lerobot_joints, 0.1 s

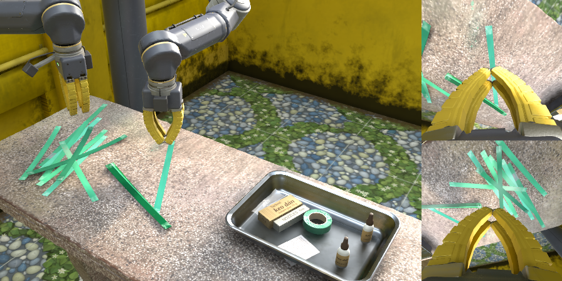R joints 64 32 -68 91 109 -121 -7, 628 -188 160, 0 -1 -100, -98 -22 0, 0. L joints 60 6 -65 62 91 -113 68, 679 15 72, 0 0 -100, 30 95 0, 0. Camera 1725 -138 749, -81 21 -54, 26 97 -1
{"right_j1.pos": 64.5, "right_j2.pos": 31.6, "right_j3.pos": -68.3, "right_j4.pos": 90.9, "right_j5.pos": 109.4, "right_j6.pos": -121.0, "right_j7.pos": -7.5, "right_grip.pos": 0, "left_j1.pos": 60.1, "left_j2.pos": 6.0, "left_j3.pos": -65.3, "left_j4.pos": 61.6, "left_j5.pos": 91.4, "left_j6.pos": -112.8, "left_j7.pos": 67.6, "left_grip.pos": 0}

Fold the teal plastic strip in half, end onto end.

{"right_j1.pos": 64.5, "right_j2.pos": 31.6, "right_j3.pos": -68.3, "right_j4.pos": 91.0, "right_j5.pos": 109.4, "right_j6.pos": -120.9, "right_j7.pos": -7.3, "right_grip.pos": 0, "left_j1.pos": 59.9, "left_j2.pos": 6.0, "left_j3.pos": -65.3, "left_j4.pos": 61.4, "left_j5.pos": 91.1, "left_j6.pos": -112.5, "left_j7.pos": 67.3, "left_grip.pos": 0}
